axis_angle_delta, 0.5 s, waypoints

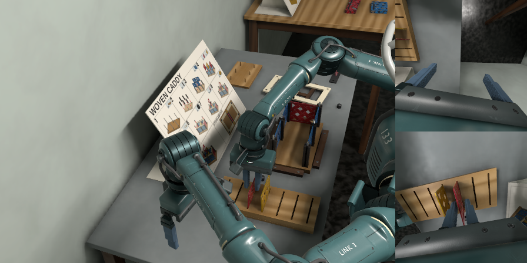R 414 119 77, 1 -1 -100, 98 21 1, 19. L 418 399 215, 0 0 -100, 0 100 0, 110. Base. Camera 31 855 954, 46 -62 -63, -83 -55 -8

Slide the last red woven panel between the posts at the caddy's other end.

right position: 0.0 0.0 0.0; gripper: 0.0
left position: 0.0 0.0 0.0
